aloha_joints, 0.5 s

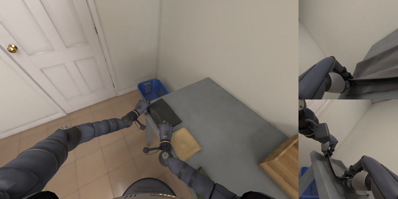R joints 0 17 -52 90 -79 -54 101, 486 -81 29, 71 -5 -71, 71 -5 71, 0, tips 15 40 126, 24 53 126, 4 53 127, -13 47 122, -28 49 110. L joints 45 19 -92 57 -95 -28 159, 633 -3 28, 56 -42 -72, -58 43 -70, 0, tips 14 -39 125, 20 -51 126, 4 -50 126, -12 -47 122, -28 -49 109. Torso joints 805. Base. Head 0 50. Camera 127 0 712, 64 0 -77, 0 -100 0
[0.790, 0.324, -1.598, 0.990, -1.662, -0.491, 2.774, 0.00, 0.014, -0.039, 0.125, 0.020, -0.051, 0.126, 0.004, -0.050, 0.126, -0.012, -0.047, 0.122, -0.028, -0.049, 0.109, 0.005, 0.304, -0.913, 1.566, -1.378, -0.948, 1.769, 0.00, 0.015, 0.040, 0.126, 0.024, 0.053, 0.126, 0.004, 0.053, 0.127, -0.013, 0.047, 0.122, -0.028, 0.049, 0.110, 0.805, 0.000, 0.000, 0.000, 0.001, 0.873]

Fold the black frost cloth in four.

[0.784, 0.336, -1.598, 1.003, -1.662, -0.494, 2.770, 0.00, 0.017, -0.061, 0.117, 0.020, -0.040, 0.121, 0.004, -0.044, 0.122, -0.012, -0.048, 0.122, -0.028, -0.050, 0.109, 0.000, 0.296, -0.916, 1.562, -1.383, -0.954, 1.769, 0.00, 0.017, 0.062, 0.117, 0.020, 0.040, 0.121, 0.004, 0.045, 0.123, -0.013, 0.048, 0.122, -0.028, 0.049, 0.110, 0.805, 0.000, 0.000, 0.000, 0.001, 0.873]
